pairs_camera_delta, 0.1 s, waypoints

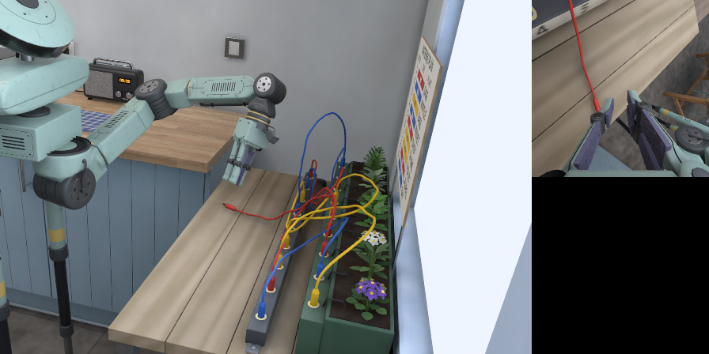R -78 0 1285, -36 93 -2, -63 -26 -73, 21. Base. Camera 628, 10 -91 -40

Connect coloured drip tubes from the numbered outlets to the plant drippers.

position x=-3 y=+37 z=+37 rotation rx=+25.5 ry=-2.2 rz=-15.9 | base forward=+1 left=+0 turn_left=+0.0
